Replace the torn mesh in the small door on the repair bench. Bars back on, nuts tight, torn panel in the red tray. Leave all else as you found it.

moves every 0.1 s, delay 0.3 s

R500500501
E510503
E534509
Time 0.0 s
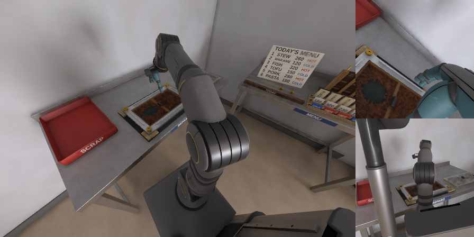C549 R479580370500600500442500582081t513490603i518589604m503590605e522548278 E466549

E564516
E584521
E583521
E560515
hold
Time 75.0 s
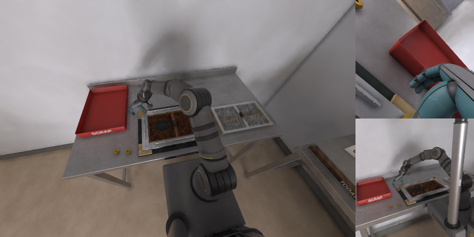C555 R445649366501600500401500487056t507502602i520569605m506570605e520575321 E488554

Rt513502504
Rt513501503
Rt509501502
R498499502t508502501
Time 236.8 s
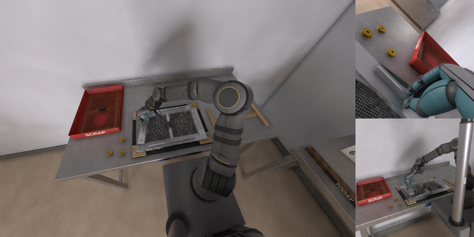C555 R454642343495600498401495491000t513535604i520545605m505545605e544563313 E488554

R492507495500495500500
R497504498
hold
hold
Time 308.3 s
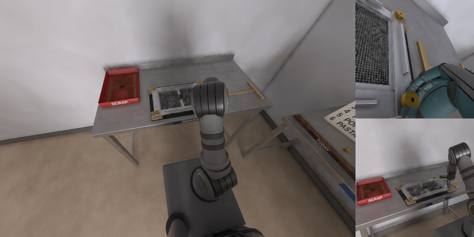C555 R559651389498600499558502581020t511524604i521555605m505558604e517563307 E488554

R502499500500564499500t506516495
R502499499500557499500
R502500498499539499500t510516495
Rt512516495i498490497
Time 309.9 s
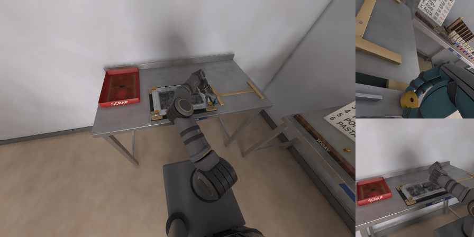C555 R559651389500600500591500458019t515524604i521554605m505557604e508593324 E488554

R501498499t502506499i499496499m500498500
R501497499t500499500i500501500m500501500
R500495499t500499500
R500489499t500499500i500502500m500502500
R500483499t500499500i500502500m500503500
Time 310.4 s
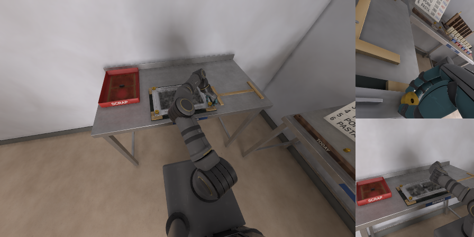C555 R559651389500600500590500457020t516524604i521554605m505558605e509593325 E488554

R500475496t500496500i500505500m500505500
R499469493t499490500i500512500m500510500
R498464486t498484500i499516500m500515501
R497459480t498485500i499515500m500514501
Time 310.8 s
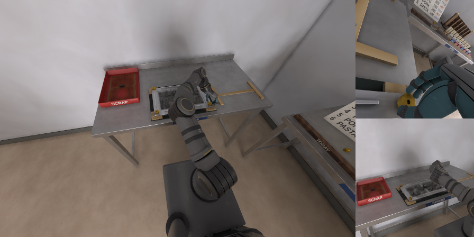C555 R559647389499600500590501456024t516522604i521556605m505560605e509591324 E488554

R495456473t498489500m500508500
R495453469m500502500e484473473
R495456468
R496462471
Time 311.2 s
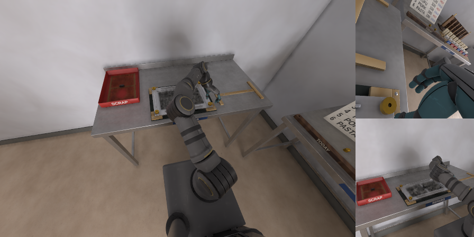C555 R559635385499600500590501456055t514507605i520573606m505575606e506584319 E488554

R497471478
R498480485
R499489492
hold
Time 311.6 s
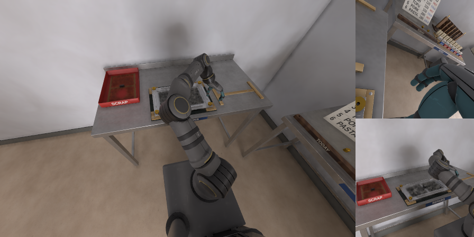C555 R557622375499600501590501456060t513503604i520575606m505576605e502576311 E488554

hold
hold
hold
hold
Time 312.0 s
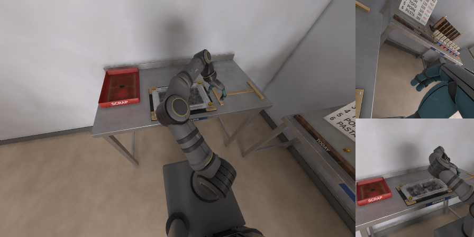C555 R556618372499600500590501456060t513503604i520575606m505576605e502574309 E488554

hold
hold
hold
hold
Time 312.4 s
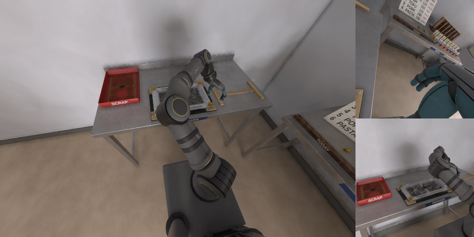C555 R557618372499600500590501456060t513503604i520575606m505576605e502575309 E488554

hold
hold
hold
hold
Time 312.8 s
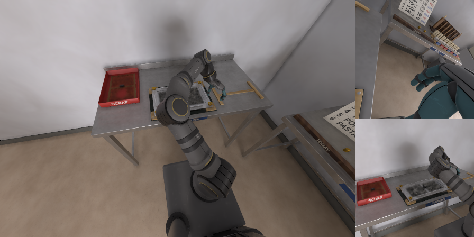C555 R557618372499600500590501456060t513503604i520575606m505576605e502575309 E488554

done
